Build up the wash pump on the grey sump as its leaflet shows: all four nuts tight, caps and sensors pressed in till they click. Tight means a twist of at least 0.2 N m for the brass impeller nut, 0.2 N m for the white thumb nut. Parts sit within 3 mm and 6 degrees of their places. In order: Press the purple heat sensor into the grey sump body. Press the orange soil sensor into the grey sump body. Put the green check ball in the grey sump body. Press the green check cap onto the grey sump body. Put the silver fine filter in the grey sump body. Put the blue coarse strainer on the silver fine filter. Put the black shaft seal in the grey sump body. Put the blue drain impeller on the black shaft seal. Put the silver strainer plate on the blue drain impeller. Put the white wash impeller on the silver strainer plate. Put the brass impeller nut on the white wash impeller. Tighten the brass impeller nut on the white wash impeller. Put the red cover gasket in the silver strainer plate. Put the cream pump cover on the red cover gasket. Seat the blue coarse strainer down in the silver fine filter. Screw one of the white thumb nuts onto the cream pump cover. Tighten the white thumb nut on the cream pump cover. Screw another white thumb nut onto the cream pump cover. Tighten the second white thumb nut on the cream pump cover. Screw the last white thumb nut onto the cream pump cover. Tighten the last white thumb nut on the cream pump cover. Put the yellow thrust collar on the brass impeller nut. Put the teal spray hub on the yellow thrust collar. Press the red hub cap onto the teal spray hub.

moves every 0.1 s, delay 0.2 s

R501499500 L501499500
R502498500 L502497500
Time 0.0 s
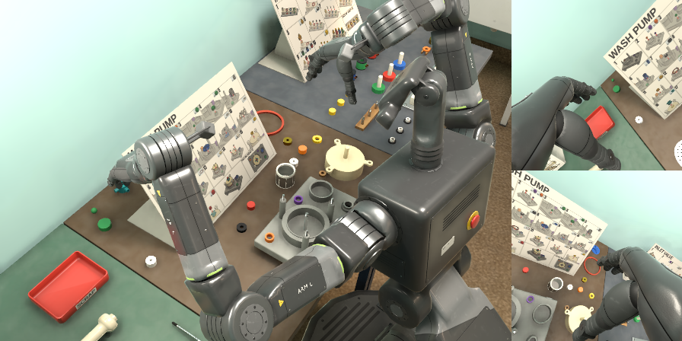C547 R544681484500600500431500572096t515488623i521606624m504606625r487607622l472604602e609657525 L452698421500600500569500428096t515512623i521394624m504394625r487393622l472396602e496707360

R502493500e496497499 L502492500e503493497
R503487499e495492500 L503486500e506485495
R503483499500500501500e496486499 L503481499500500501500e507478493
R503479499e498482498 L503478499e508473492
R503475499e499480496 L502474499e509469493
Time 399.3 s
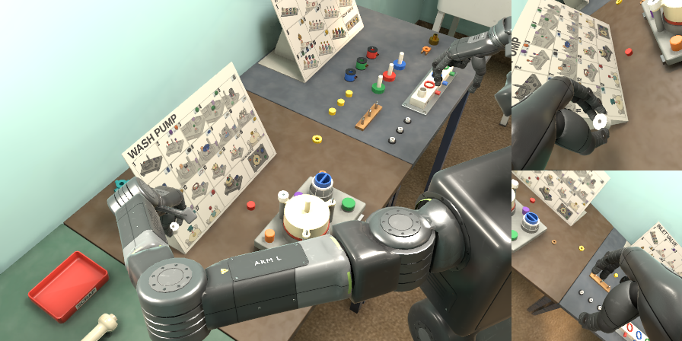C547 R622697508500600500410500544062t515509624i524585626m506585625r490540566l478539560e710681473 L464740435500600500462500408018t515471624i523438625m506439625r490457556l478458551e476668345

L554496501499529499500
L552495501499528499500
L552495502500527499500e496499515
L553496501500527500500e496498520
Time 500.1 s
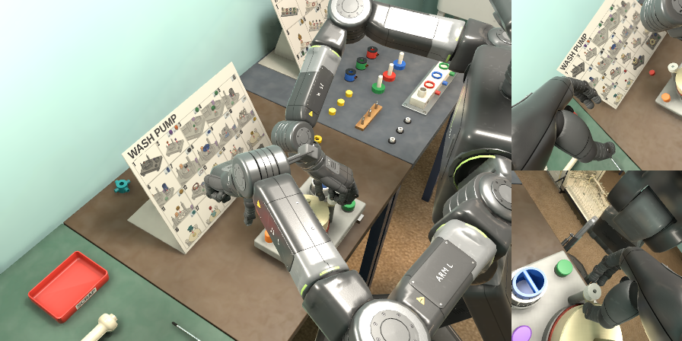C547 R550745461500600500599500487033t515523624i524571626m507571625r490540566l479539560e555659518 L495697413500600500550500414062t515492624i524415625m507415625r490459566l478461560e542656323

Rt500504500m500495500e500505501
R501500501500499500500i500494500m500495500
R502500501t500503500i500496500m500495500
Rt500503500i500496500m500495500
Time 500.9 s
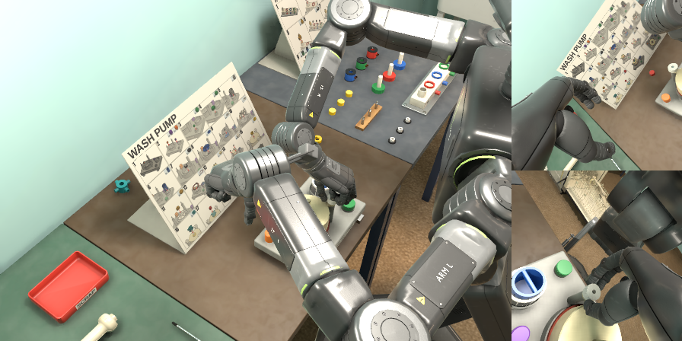C547 R550745460500600500599500488021t515527624i524564626m507562625r490540566l479539560e555660518 L496697414500600500550500413062t515492624i524415625m507415625r490459566l478461560e542656323

R501499501500545500500t501510498i500494499m499497498r500500497l500500497
R501499502500555500500t501511498i499494499m499496498l501500497
R501499502499556500500t502511498m500495498r500500497
R501499501499556500500t503511497i499494498r500500497l501501498
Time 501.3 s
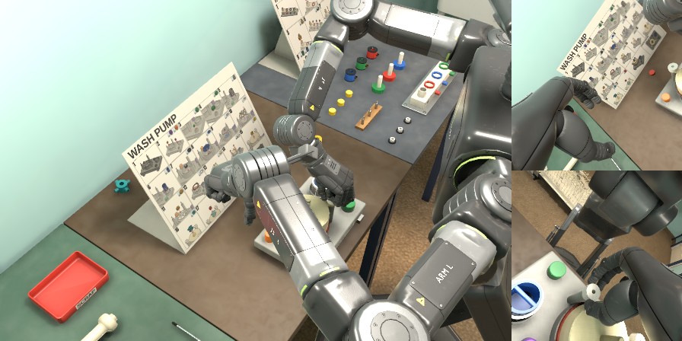C547 R550745460500600501586500448018t514528624i524562625m506561625r490540564l478539558e561659530 L495697413500600500550500414062t515492624i524415625m507415625r490459566l478461560e541656323

R502499501499555500500t504511497m500494497l501500498
R502499500500553500500r500500497l500500498
R502499500500549500500r500500497l500500498
R502499500499535500500m500495498l500500498
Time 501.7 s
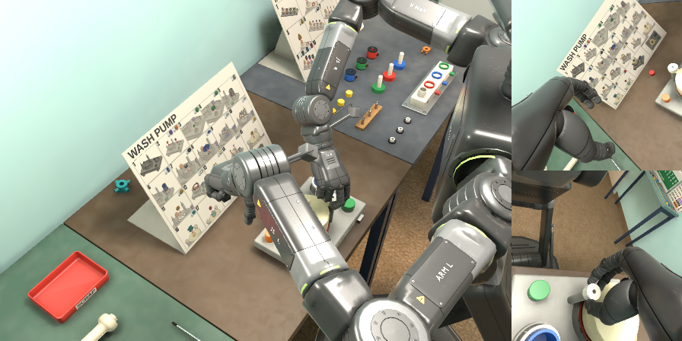C547 R550745460500600500525500403017t513529624i524562625m506561625r490540561l479540555e568650539 L496697414500600500550500413062t515492624i524415625m507415625r490459566l478461560e542656323

R503499500499521500500t504512497r500501497l500501498
R503499500500512500500
R503498500500510500500
R503498499499510500500r499501499l500501499e497491490
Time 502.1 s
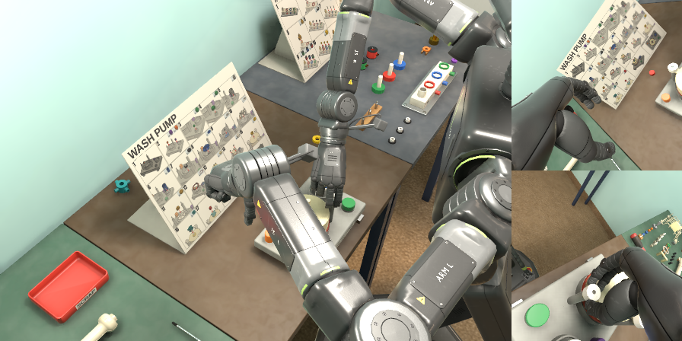C547 R550745460500600500482500402018t513528624i524561625m506560625r491541558l479540553e567637531 L495697413500600500550500414062t515492624i524415625m507415625r490459566l478461560e542656323

R503499500500510500500e498496495
R503499500500510500500
R503499500500510500500t505513497m499496499r500502499
R503499500500510500500e499498497
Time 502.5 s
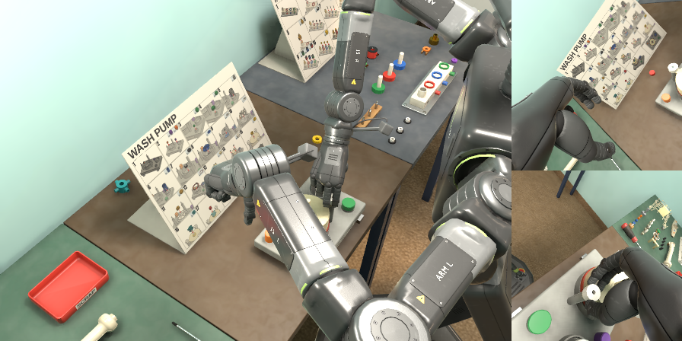C547 R549745460500600500468500405018t513528624i524562625m506560625r490542557l478541552e567635528 L495697414500600500550500413062t515492624i524415625m507415625r490459566l478461560e542656323

R503499500500510500500
R503499499500512500500e499500498
R502499499500526500500e498507501
R502499498500542500500e496523510
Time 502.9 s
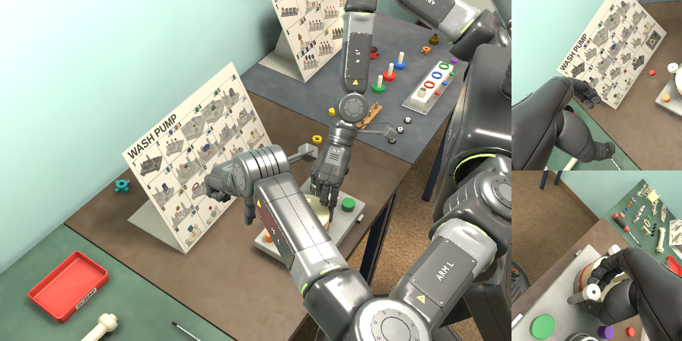C547 R549745461500600499454499411017t514529624i524562625m506560625r490543556l478541551e566634528 L496697414500600500550500413062t515492624i524415625m507415625r490459566l478461560e542656323

R503499499500553500500e492540513
R503499499500555499500e488553508
R503499499500556499500e484559496
R503499499501555499500
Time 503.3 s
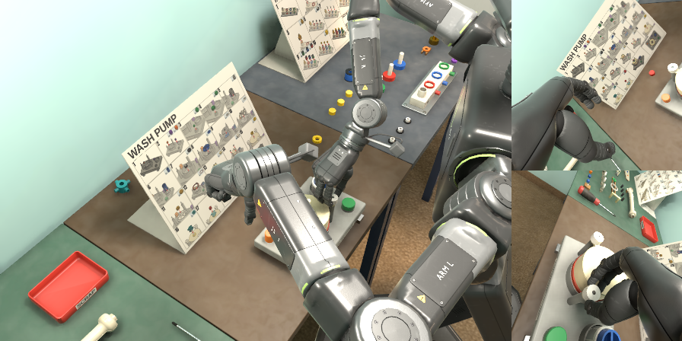C547 R549745461500600499413499452017t514528624i524561625m505560625r490543556l478541551e564648532 L496697414500600500550500413062t515492624i524415625m507415625r490459566l478461560e542656323

R503499498501556500500e478544466
R502499498501555500500i498493498l500500499
R502499498500555500500e487538466
R502499498500554500500t504510497i499495498m501497498
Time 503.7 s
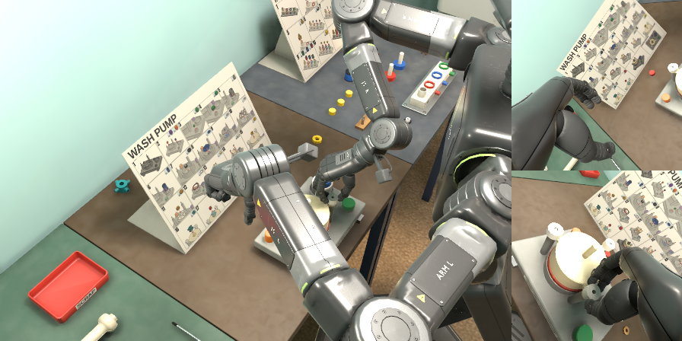C547 R550745461500600500404500527017t514529624i524562625m505560625r490543556l478541551e557666522 L495697414500600500550500414062t515492624i524415625m507415625r490459566l478461560e542656323

R501499498500536500500t502504499i500498499m500499499l500500501
R501499498500514500500t500499500i501500500m499500500
R500499498500484501500t500498500i500501500m499500500e499487503
R501500499500461501500t500498500i500501500m500501500
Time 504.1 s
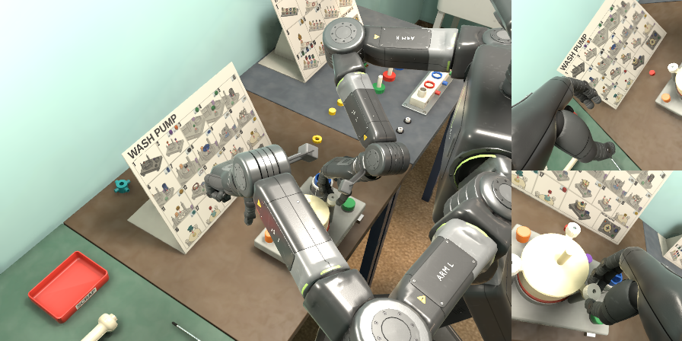C547 R550745461500600500436500577018t514529624i524563625m506561625r490543556l478542551e555677515 L495697414500600500550500413062t515492624i524415625m507415625r490459566l478461560e542656323

R501500500500447500500t500497500i500502500m501502500
R501499500500444500500t500495500i500505500m501506500r500499501
R501498500500444500500t501496500i500506500m501509499r500498503l501499503
R501498501499445500500r500496505l500500503e524467539
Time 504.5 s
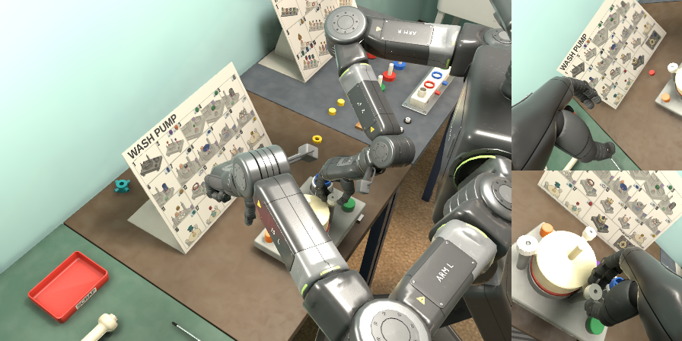C547 R550746460500600500406500533024t513526624i524565625m505564626r490543556l478542551e558665524 L496697414500600500550500413062t515492624i524415625m507415625r490459566l478461560e542656323

R501499501499445500500m501503500r500498506l500499504
R501499501499445500500l500500503e522462523
R501499501499445500500r500500502
R501498501499444500500r500500502l501500502
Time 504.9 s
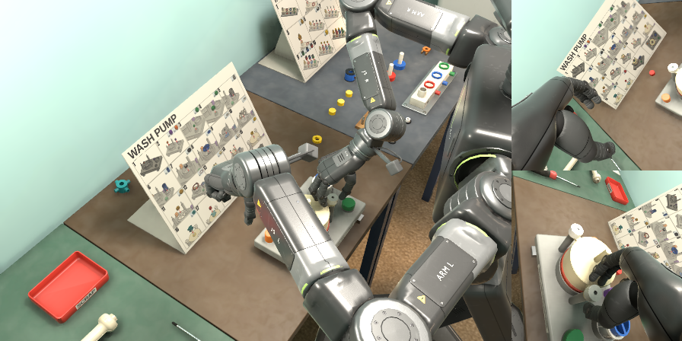C547 R550746460500600500409500457033t514523624i524570625m506572625r490540562l478541555e566652537 L496697414500600500550500414062t515492624i524415625m507415625r490459566l478461560e542656323

R501498500499444500500r500500502
R500499500499445500500r500500502
R500499501500445500500r500500502l500499501e487479463
R500499500500445500500e486495471
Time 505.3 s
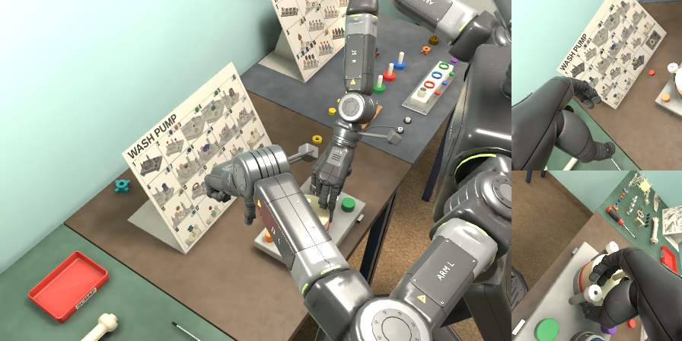C547 R550745460499600500466500406033t514523624i524570625m507571625r490540564l479540558e567637531 L496697414500600500550500414062t515492624i524415625m507415625r490459566l478461560e542656323

R501499501500445499500e486512483
R501499501500444499500l500499501e485527492
R501500502500444500500e485537495
R501500501500445500500l501500501e485544494
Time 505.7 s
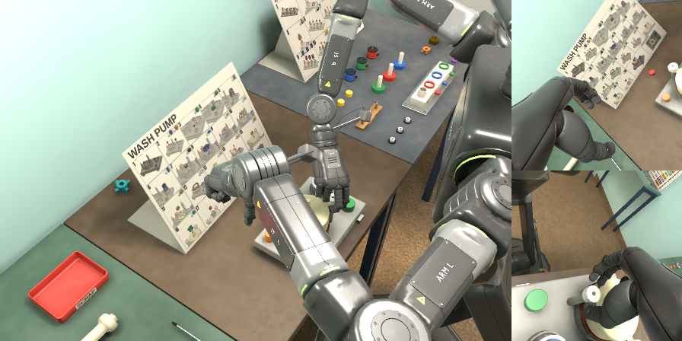C547 R550745460500600499542499409033t514523624i524570625m507571625r490540566l478540559e562640523 L495697413500600500550500414062t515492624i524415625m507415625r490459566l478461560e542656323

R501500500501445500500e486547491
R501499499501447500500t501501500i500498500m500498500e487546486
R500499499500465500500t501504500i500495500m500495500e492531489
R501499499500484500500
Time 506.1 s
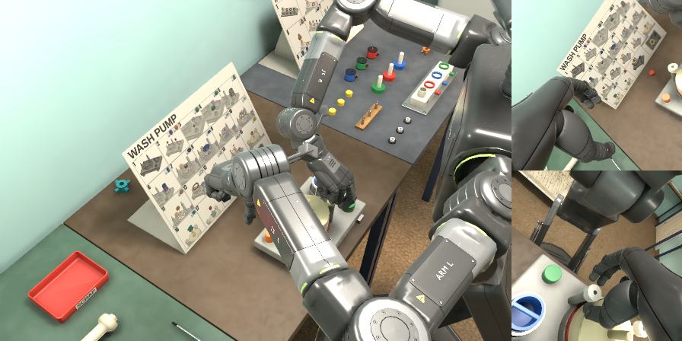C547 R550746461500600500594500465033t514523624i524570625m507571625r490540566l479539560e556657520 L495697414500600500550500413062t515492624i524415625m507415625r490459566l478461560e542656323

Rt500504500i499495500m500495500
Rt500503500i500495500m500495500
Rt500503500i500495500m500495500
Rt500503500i500499500m500495500
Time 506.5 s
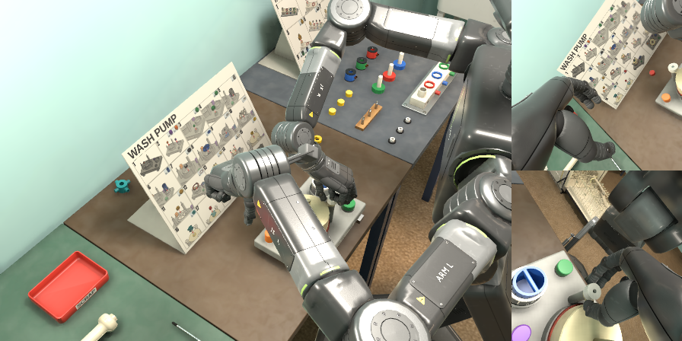C547 R550745461500600500599500488023t515527624i524565625m507565625r490540566l479539560e556661519 L496697414500600500550500413062t515492624i524415625m507415625r490459566l478461560e542656323

R501499499500502500500t500501499i499498499m500499499
R501499500500520500500t500506498i499496498m499497498r500500498l500500498
R501500500500540500500t501511497i499493498m499495497r500500497
R501499501500553500500t501512497r500500497l501500497
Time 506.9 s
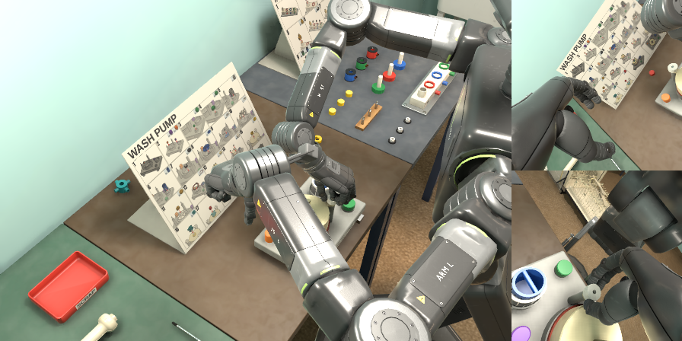C547 R550745460500600500599500485020t515528624i524563625m507563625r490540566l479539560e556661521 L496697414500600500550500413062t515492624i524415625m507415625r490459566l478461560e542656323

R501499501500555500500r500500497
R501499501500556501500r500500497l501500498
R502499501499555501500r500500497l500500498
R502499500499554501500i499493498m500496499r500500497l500500498
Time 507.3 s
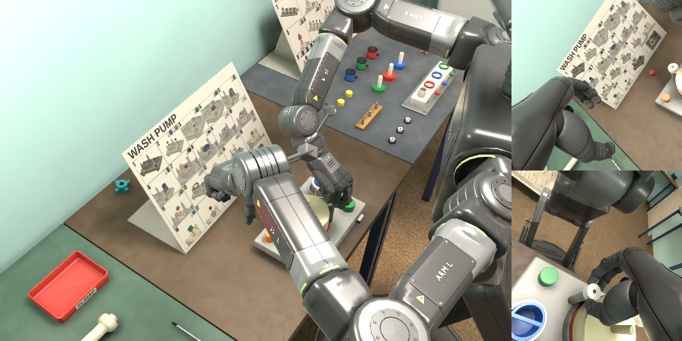C547 R550746460500600501564500423018t514529623i524562625m506561624r490540562l479539556e564657536 L496697414500600500550500413062t515492624i524415625m507415625r490459566l478461560e542656323

R502499500499552500500
R502499500500539500500r500501497l500501498
R502499500500523500500
R502499500500513500500
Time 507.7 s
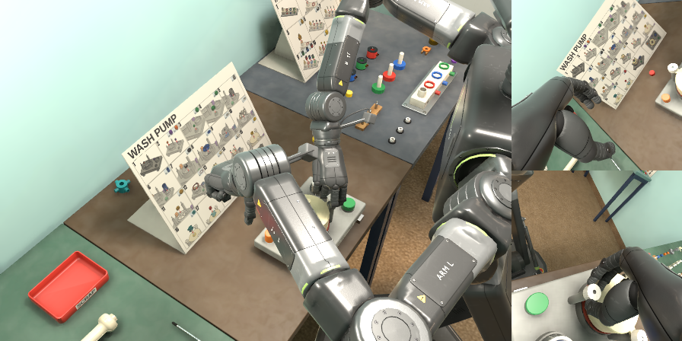C547 R550746460500600500495500400018t514529624i524561625m506561625r490540559l479539554e568642535 L496697414500600500550500413062t515492624i524415625m507415625r490459566l478461560e542656323

R502499500500510500500t504512497i498495498m500497499r499501499l500501498
R502499499500510501500e497489488
R502499500500510501500
R502499500501510500500i499495499r500501499l500501499
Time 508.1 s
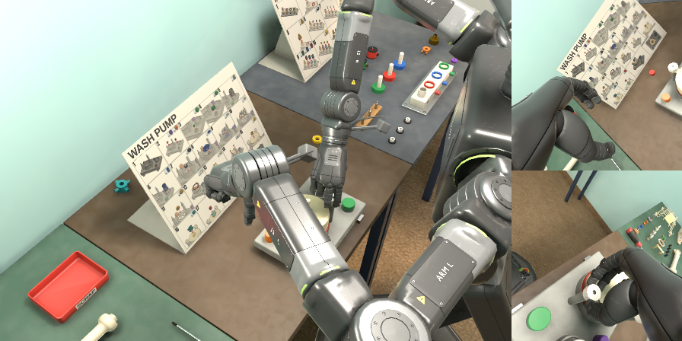C547 R550745460501600499475500403018t513528624i524561625m506561625r490541557l478541552e567635529 L495697414500600500550500413062t515492624i524415625m507415625r490459566l478461560e542656323

R502499500501509500500e499497496
R502499500500509500500
R502499500500510500500
R502499500500513500500e498500497
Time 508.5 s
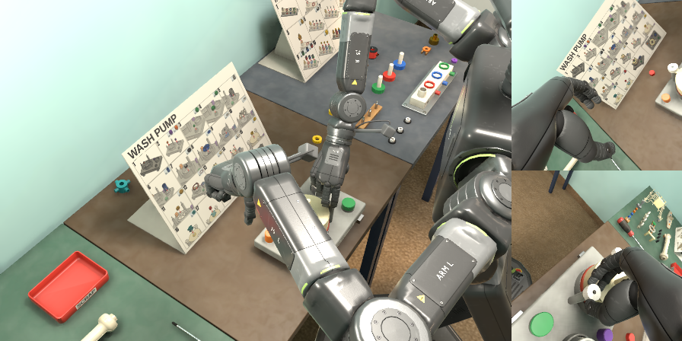C547 R550745460500600500461500408018t514529624i523562625m506561625r490542556l478542551e567634528 L496697414500600500550500413062t515492624i524415625m507415625r490459566l478461560e542656323

R502499499500527501500e497508502
R501499498500544501500e496527513
R502499499500553500500e492541512
R502499500500555499500e488552506
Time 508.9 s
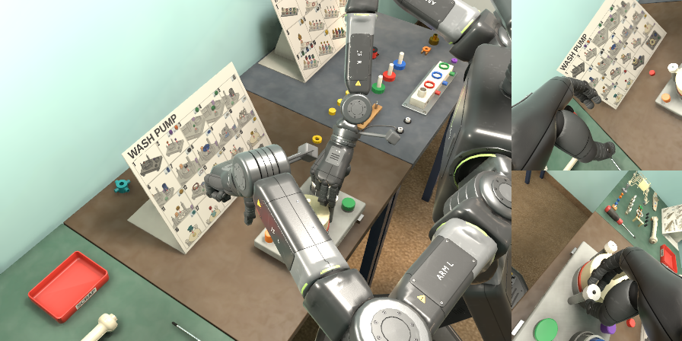C547 R550745460500600499435499424018t514528624i523561625m506560625r490542556l478542551e566638530 L495697414500600500550500413062t515492624i524415625m507415625r490459566l478461560e542656323

R502499500501555499500t505514496m500498499r500501500e484558494
R502500499501555500500
R502500499501556500500e479545465
R502499498500555500500t504512497i499493498
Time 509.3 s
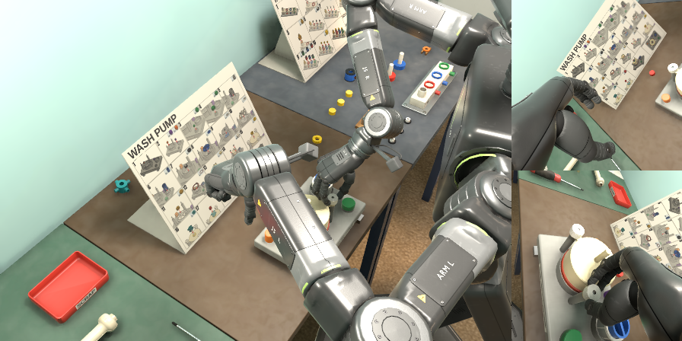C547 R550745461501600500400501491018t514529624i524562625m506561625r490542556l478542551e560660529 L496697414500600500550500414062t515492624i524415625m507415625r490459566l478461560e542656323

R501499498500555500500e487536466
R501499498500552500500t503509498i499495498m500497499
R501499498500534500500t501503500i500498500m500499500
R501499498500512500500t500499500i500501500m500501500
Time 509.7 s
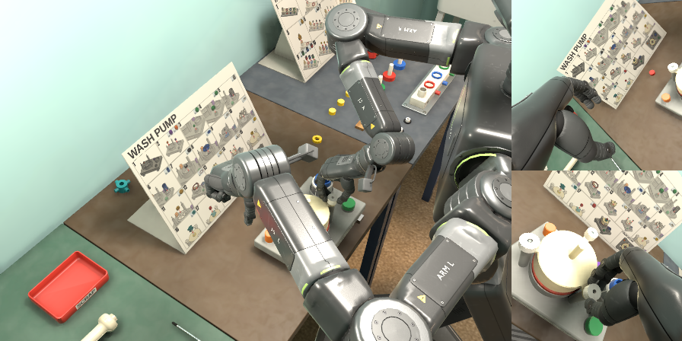C547 R550746461500600500422500562018t515529624i524562626m506561625r490543556l478542551e555674516 L496697414500600500550500413062t515492624i524415625m507415625r490459566l478461560e542656323

R500500499500482500500t500498500i500501500
R500500499500459500500t501498500i499502500m500501500e503473516
R501500500499446500500t501497500i500502500m500502500e510471531
R502499500499444500500t500495500i500506500m500507500r500499501l500499501e521490546
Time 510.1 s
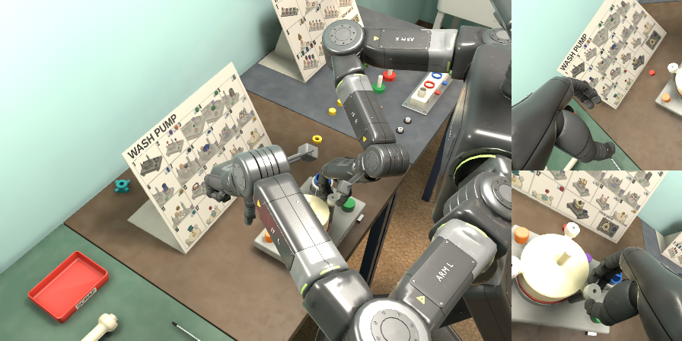C547 R550746461500600500424500565021t514528624i524564626m506563625r490543556l478542551e555672518 L495697414500600500550500413062t515492624i524415625m507415625r490459566l478461560e542656323

R502499501499444500500t500495500i500506499m500508499r500498504l501497503
R501499501499445501500t500498501m500505500l500499504
R500499501499444501500i500502500r500499507l501498504e526464537
R501499500499444500500l501499505
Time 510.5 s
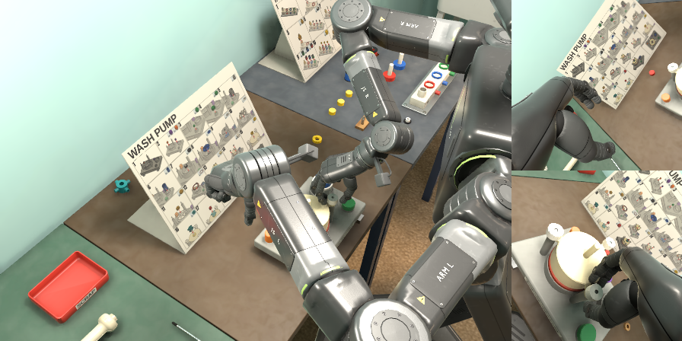C547 R550746460501600500400501493033t515523624i524570625m506571625r490541559l478540553e564665536 L496697414500600500550500413062t515492624i524415625m507415625r490459566l478461560e542656323

R500498500499445500500r500500504e513453506
R500498500499445500500r500500502l500500503
R500498501499444500500
R499498501499444500500m501500500r500500501
